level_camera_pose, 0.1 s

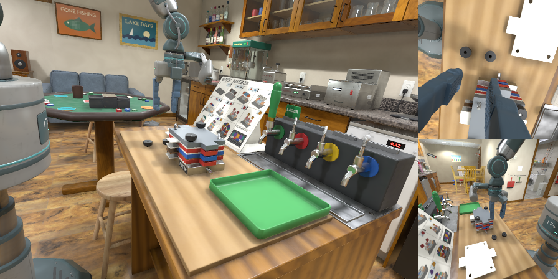R -114 140 744, 0 100 0, 93 0 38, 41. Camera 295, 3 30 95, 99 -10 0
R472535436500600500593500538041

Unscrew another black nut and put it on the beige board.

R485536433500600500600500492041
